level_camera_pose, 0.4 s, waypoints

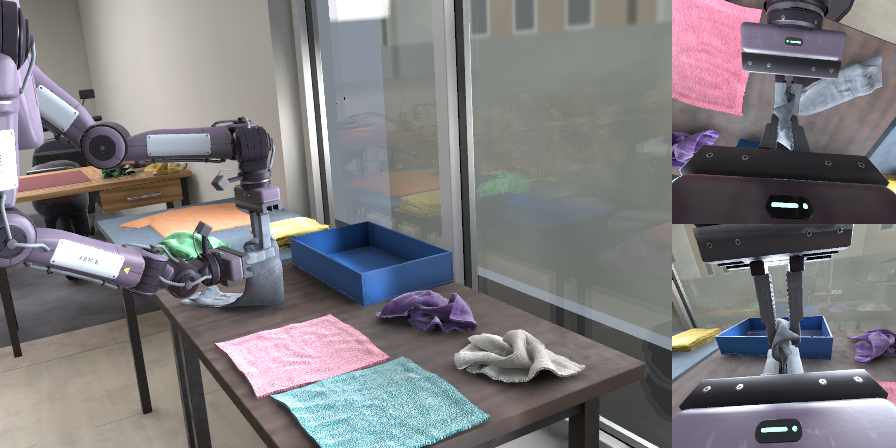R -183 404 1389, 78 0 63, 63 0 -78, 6. L -189 378 1381, 0 100 0, -62 0 78, 14. Base. Camera 544, -2 25 97, 100 8 0
R454601597578500563563500422006 L453595595500600500438500578014 B500500500

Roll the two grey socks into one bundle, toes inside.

R454601597578500563563500422000 L453594595500600500437500578036
